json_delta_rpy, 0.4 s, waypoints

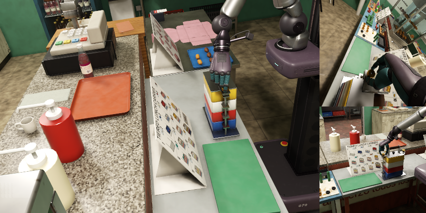R 439 281 251, 0 0 -100, 27 96 0, 16, tips 17 24 124, 15 68 125, 7 43 71, -10 40 64, -21 40 57. Base. Camera 688 1254 872, 1 -83 -56, -99 7 -13

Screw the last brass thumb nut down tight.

{"arm": {"grip": 0.08, "thumb": {"thumb_x": -19.5, "thumb_y": 6.6, "thumb_z": 0.1}, "index": {"index_x": 17.9, "index_y": -6.2, "index_z": 0.1}, "middle": {"middle_x": 0.0, "middle_y": 0.0, "middle_z": -0.4}, "ring": {"ring_x": 0.0, "ring_y": 0.0, "ring_z": 0.1}, "little": {"little_x": -0.1, "little_y": 0.0, "little_z": -0.4}}, "base": {"forward": -0.2, "left": 0.0, "turn_left": 0.0}}
